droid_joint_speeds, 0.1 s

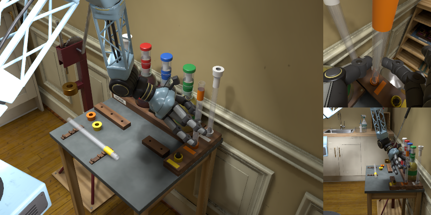R joints 7 49 6 117 -110 59 -107, 718 -236 179, 37 -79 -50, -91 -42 -1, 14, tips 0 -20 175, 30 95 176, 0 17 177, -30 95 177. Torso joints 556. Camera -108 -548 935, 68 37 -63, 49 -87 1

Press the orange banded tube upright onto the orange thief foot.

[-0.01, 0.05, -0.01, -0.02, -0.02, 0.01, 0.03, 1.00, 0.000, 0.000, 0.000, 0.000, 0.000, 0.000, 0.000, 0.000, 0.000, 0.000, 0.000, 0.000, -0.001]
